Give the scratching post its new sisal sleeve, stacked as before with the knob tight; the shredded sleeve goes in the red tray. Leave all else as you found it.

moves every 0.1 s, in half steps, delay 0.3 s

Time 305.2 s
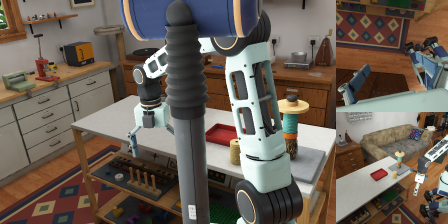C522 R478623466500600500597500474138e531520405

hold
B501501500
B502504500
B505508500
B508512500
B510515500
B512518500
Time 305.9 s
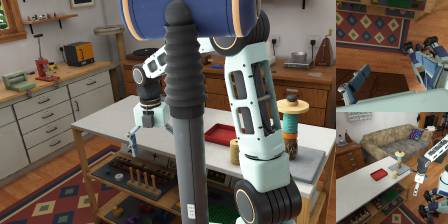C522 R477623467500600500597500474138e531520405

B514522499
B516525499
B518528500
B519530500
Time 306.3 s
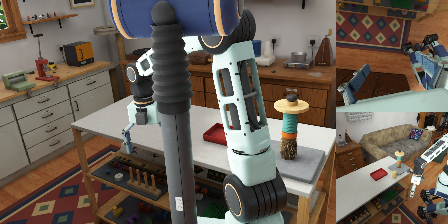C522 R470623475500600500597500474138e524520413

B521533500
B522534499
B523536499
B523536500
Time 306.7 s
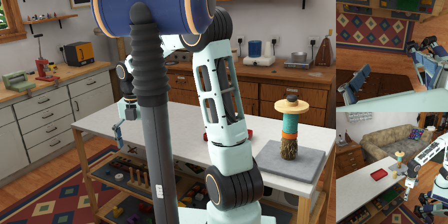C522 R461623485500600500597500474138e516520422

B524537500
B525538500
B525539499
B524538499
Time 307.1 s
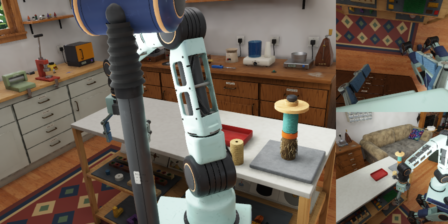C522 R447623501500600500597500474138e501520439

B523536500
B523535500
B522534499
B521532499
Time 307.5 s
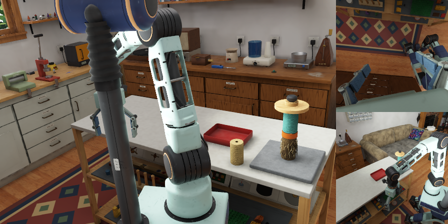C522 R434623516500600500597500474138e487520454

B519530500
B518527500
B516525500
B514522500
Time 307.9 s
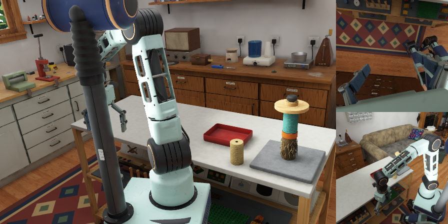C522 R424623527500600500596500474138e479520464

B511518500
B509514499
B507511499
B505508500
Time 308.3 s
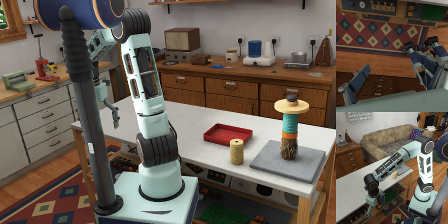C522 R416623537500600500596500474138e470520474

hold
hold
hold
hold
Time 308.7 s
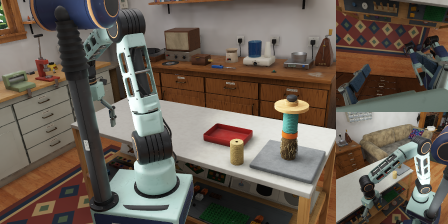C522 R413623541500600500596500474138e466520479

hold
hold
Re510500507
Re515502513
Re516502515
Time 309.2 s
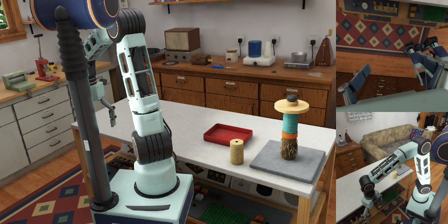C522 R413623540500600500596500474138e466520479

Re516502515
Re516504515
Re518504516
Re520504519
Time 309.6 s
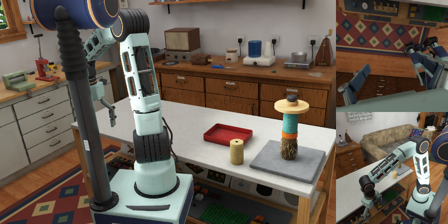C522 R413623540500600500596500473138e469520481

Re523506522
Re524508524
Re527510527
Re530512532
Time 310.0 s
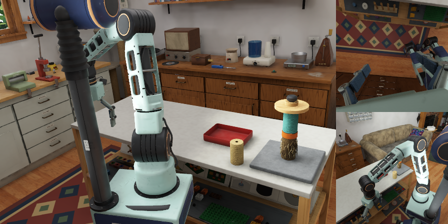C522 R413623540500600500596500474138e473521485

Re532514535
Re535518538
R500500500500500500460e535522541
R500490500500500500460e524514527
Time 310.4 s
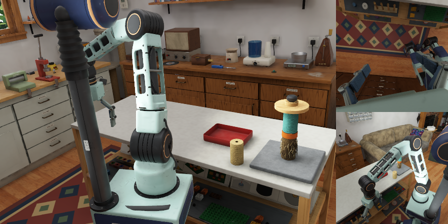C522 R413623540500600500596500473138e479523490

R500476500500502500460e510502505
R504454499500512500460e501490477
R511434498499526499460e496482457
R524424497499534499460e495476442
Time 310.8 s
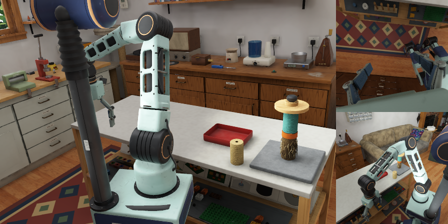C522 R413621541500600500596500473116e486526497

R538428497500536500472e496474430
R550436498500536500500e496476425
R555446495500534500500e496482430
R557458494499532499500e511492449
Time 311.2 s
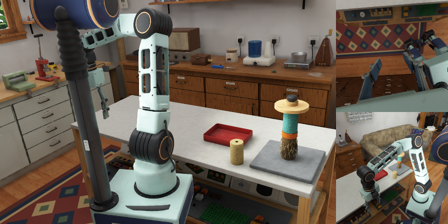C522 R417607540500600500589500455066e485523489

R563464494499532499500e536500475
R568466494497532500500
R572470493497534500500
R578474493499536499500
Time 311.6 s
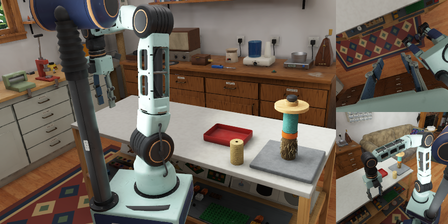C522 R430595539500600501572501431060e489519473

R581476493500536497500
R584480494499536499500
R584484494499536499500
R584486494499536499500
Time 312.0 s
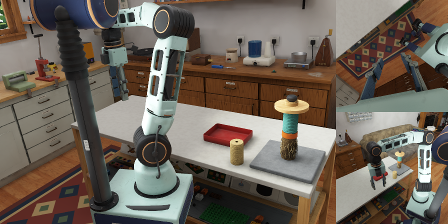C522 R445589538499600500554501416060e500521471

R582486492499538499500
R584488494499538499500
R584492494499536499500
R587494494499536499500
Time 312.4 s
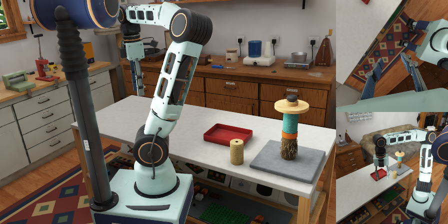C522 R464585536499600500529501404060e512525464

R585494492499536499500
R585494492499538499500
R585496495500538497500
R585498495500536497500
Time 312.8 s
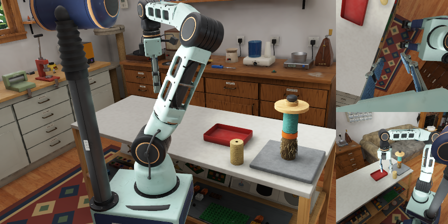C522 R485583535499600500497500400060e519528454

R585500492499536499500
R585500492500538500500
R584502494500538500500
R585502495500536497500
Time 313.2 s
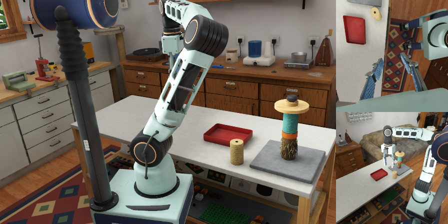C522 R501583534500600500473500404060e520529449

R584502494500536497500e499502493
R584502494500536497500e503502497
R587504494499536499500e501500501
R584504494499536499500e500498506
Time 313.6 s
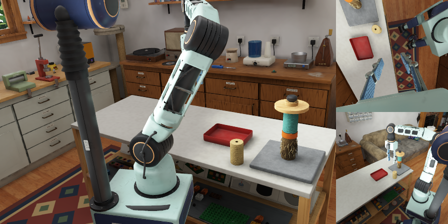C522 R520583532499600500446500416060e519529446

R584506494501536499500e501500507
R584506494501536499500e507502510
R585506495500538497500e512506516
R585506495500538497500e516508518
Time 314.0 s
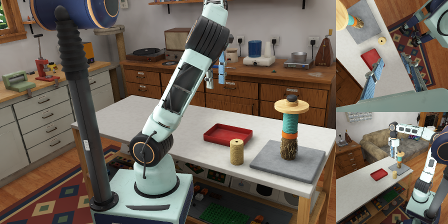C522 R539584530499600499425499434060e520530446

R584508494500536497500e522512518
R585508492500536497500e526514519
R585510495501536499500e527518521
R584510494501536499500e530520524
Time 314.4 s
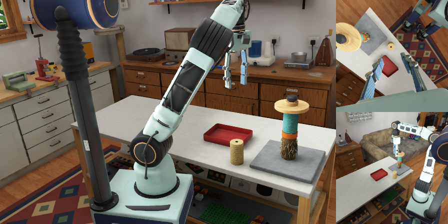C522 R558585529499600500409499458060e523531449

R584510494499536499500e533522527
R585510495499538499500e536526530
R584512496500538497500e536530530
R584512494500536497500e534534534
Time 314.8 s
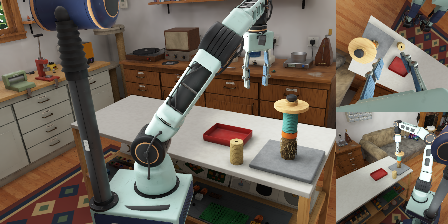C522 R576587527499600500401499485060e530535454

R582510492500534497500e534536540
R578510496500534497500e528534545
R560510497499526499500e517524542
R537506499499516499500e509516530
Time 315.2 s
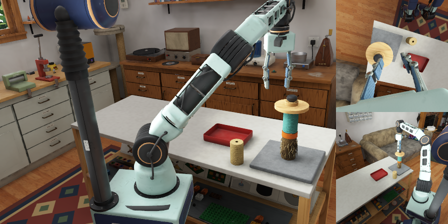C522 R595589526499600500401499513060e538542462

R517502498500508497500
R506500500
hold
hold
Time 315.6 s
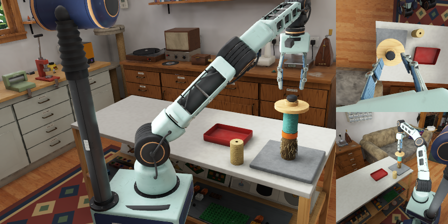C522 R607591525499600500405499531060e544549471

hold
Re493494507
Re485486514
Re484484515
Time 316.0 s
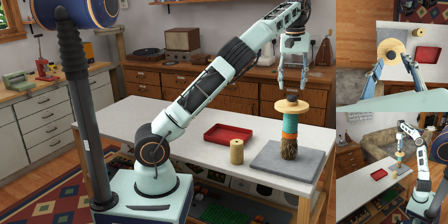C522 R607591525500600500405500531060e543549471

Re484484515
Re482486516
Re484488518
Re485490516
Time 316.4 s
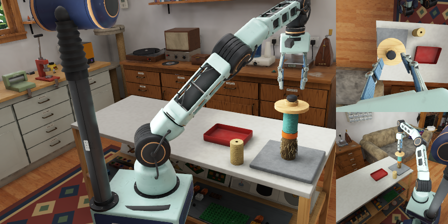C522 R607591525500600500405500531060e541547473

Re485490516
Re487490518
R500500500
hold
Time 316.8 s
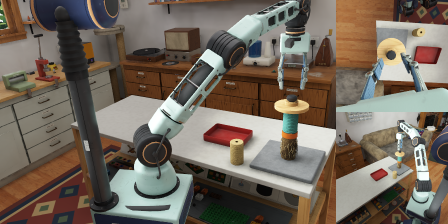C522 R607591525500600500405500531060e536544477

hold
hold
hold
R501510499500512500500
